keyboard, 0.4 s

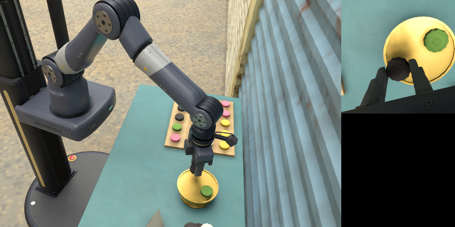R 117 698 558, 0 100 1, 15 1 -99, 36. Base. Camera 792, 3 65 75, 100 -5 0

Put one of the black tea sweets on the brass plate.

> s2 x3
